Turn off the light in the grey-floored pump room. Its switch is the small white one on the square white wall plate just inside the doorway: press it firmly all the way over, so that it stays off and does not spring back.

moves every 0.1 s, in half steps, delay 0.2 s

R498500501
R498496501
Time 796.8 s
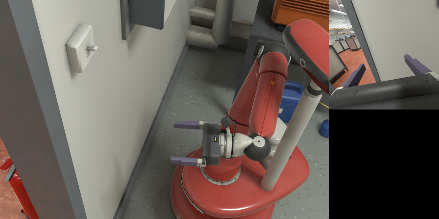C550 R516729413401507510510500600110e598717491

R498484501e500484500
R498468501e500466500
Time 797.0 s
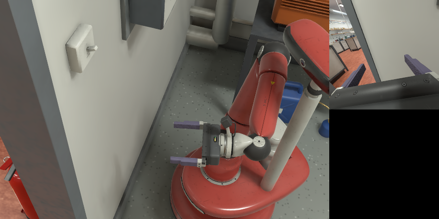C550 R516729413401507510510500600110e598717491

R498454501e500456500
R498446501e500458500
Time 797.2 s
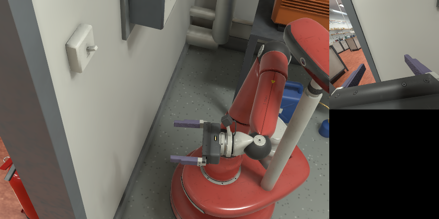C550 R516726413401506510510500600110e598716491

R499452503e500460500
R499458503e500460500
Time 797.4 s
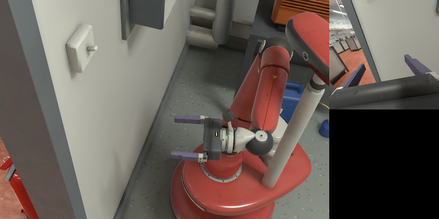C550 R516719413401507510510500600110e598709491

R498462501e500458500
R498460501e499458498
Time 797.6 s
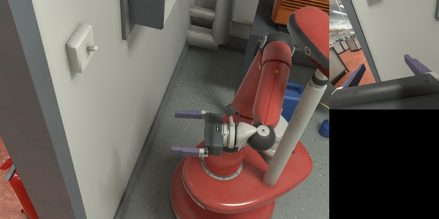C550 R516714413401507510510500600110e598704491

R498460501e499458498
R498462501e499458498
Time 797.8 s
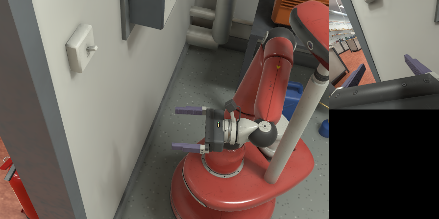C550 R516710413401507510510500600110e598700491

R498472501e499458498
R498486501e499474498
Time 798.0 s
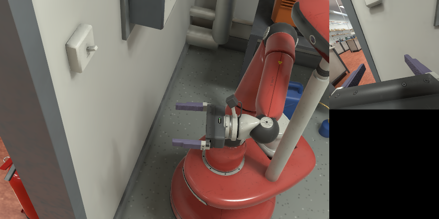C550 R516706413401507510510500600110e598695491

hold
hold
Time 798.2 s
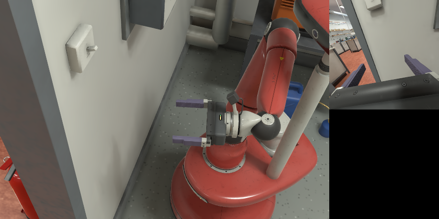C550 R516704413401506510510500600110e598693491

hold
hold
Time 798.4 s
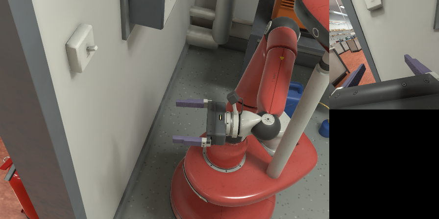C550 R516704413401506510510500600110e598692491

R483474501499500498460
R466448501500500496460
R453432502499500492460
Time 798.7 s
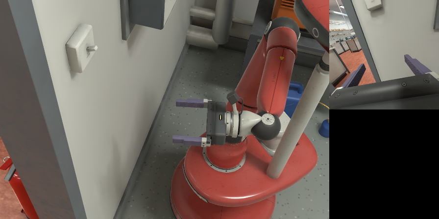C550 R516704413401506510510500600110e598692491

R447422503498500490460
R444418502499500487460
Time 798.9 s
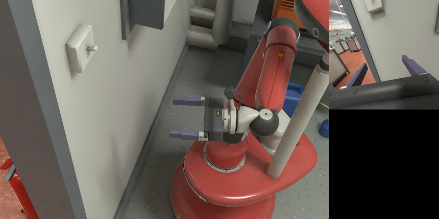C550 R512699413401508510510499600090e597692490

R444418502499498487460
R444418502497498488460
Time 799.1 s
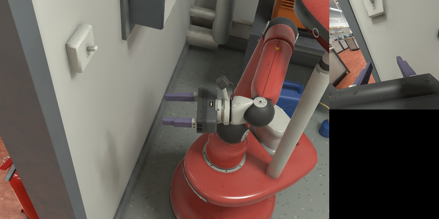C550 R507690413401512510510500600061e595691488

R445418503497500488468
R447418503498500486500
